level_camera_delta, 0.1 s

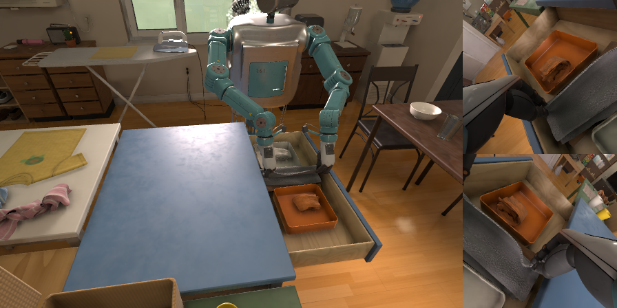R 149 690 733, -4 97 24, 13 24 -96, 0, tips 13 39 124, 22 48 125, 4 48 126. L 373 695 758, -3 97 24, -13 -24 96, 0, tips 15 -42 125, 22 -52 126, 5 -47 125. Base. Camera 785, 0 63 78, 100 -1 0

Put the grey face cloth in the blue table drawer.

R500502499t502499498i499510500m500512500 L499502499500500500501t500502497i499493499m499487500 B500500500
